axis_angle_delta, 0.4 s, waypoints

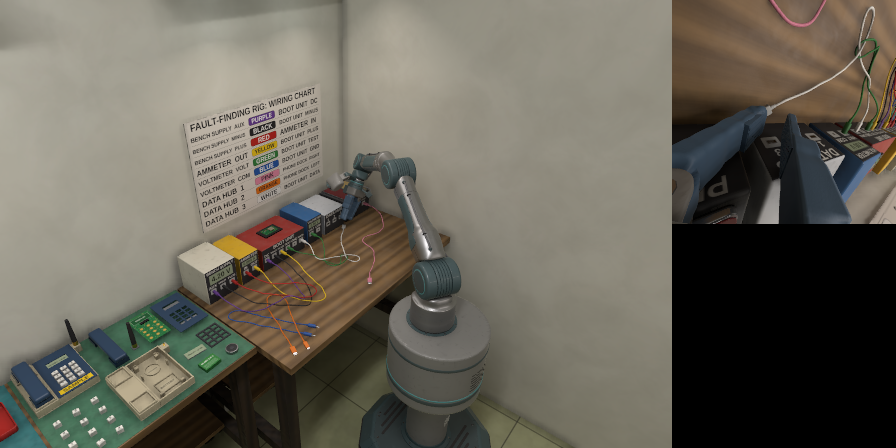R 620 -253 59, 2 54 -84, 1 84 54, 23. Base. Camera -512 1146 1087, 56 -66 -51, -77 -64 -1

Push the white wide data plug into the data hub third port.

position: -0.4 0.1 0.1; rotation: -0.72 -0.55 0.42 0.2
base: 0.0 0.0 0.0
